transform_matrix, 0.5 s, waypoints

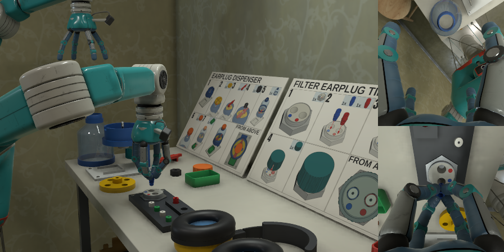R 374 -432 66, 0 0 -100, -56 83 0, 6, tips 0 -10 122, 10 0 122, 0 9 122, -10 0 122. L 419 2 327, 0 0 -100, 0 -100 0, 126, tips 0 73 123, 73 0 123, 0 -73 123, -73 0 123. Base. Camera -120 -1205 341, 61 78 -18, 79 -62 -1
right matrix: -0.831 -0.557 0.004 0.374 -0.557 0.831 -0.002 -0.432 -0.003 -0.004 -1.000 0.066; gripper: 0.006; thumb: 0.000 -0.010 0.122; index: 0.010 0.000 0.122; middle: 0.000 0.009 0.122; ring: -0.010 0.000 0.122
left matrix: 1.000 0.000 -0.002 0.419 0.000 -1.000 0.000 0.002 -0.002 0.000 -1.000 0.327; gripper: 0.126; thumb: 0.000 0.073 0.123; index: 0.073 0.000 0.123; middle: 0.000 -0.073 0.123; ring: -0.073 0.000 0.123
base: 0.000 0.000 0.000

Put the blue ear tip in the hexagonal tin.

right matrix: -0.830 -0.557 0.005 0.374 -0.557 0.830 0.001 -0.431 -0.004 -0.002 -1.000 0.062; gripper: 0.000; thumb: 0.000 -0.003 0.118; index: -0.001 -0.001 0.116; middle: 0.000 -0.001 0.117; ring: 0.001 -0.001 0.116
left matrix: 1.000 0.000 -0.001 0.419 0.000 -1.000 0.000 0.002 -0.001 0.000 -1.000 0.327
